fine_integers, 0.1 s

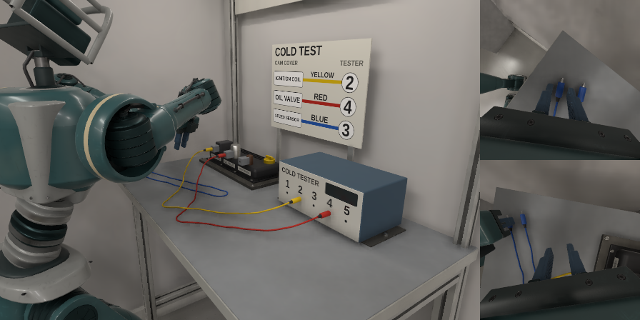R 567 97 101, 2 34 -94, 100 -4 1, 28. L 429 203 28, 1 33 -95, 100 -5 -1, 28. Base. Camera -396 -752 424, 82 49 -29, 51 -86 -1
56726,9728,10116,-20811,-20004,-3711,2773,42891,20326,2834,-20929,-19874,-3398,2772,0,0,0

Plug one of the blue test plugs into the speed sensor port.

56731,9716,10125,-20811,-20001,-3712,2773,42972,20288,1494,-20943,-19886,-3413,2772,4,2,0
